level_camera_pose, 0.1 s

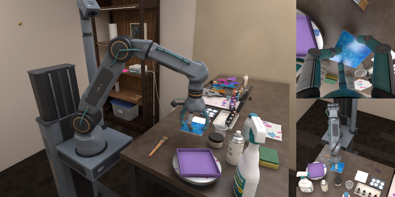R 192 443 721, 0 100 0, 49 0 87, 65, tips 0 -20 140, 49 9 146, -50 11 146. Camera 545, -1 39 92, 100 2 0
R548611430500600500549500587065t500500500i500500500m500500500

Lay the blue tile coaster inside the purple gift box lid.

R547611416499600499531501595050i455493487m546491486
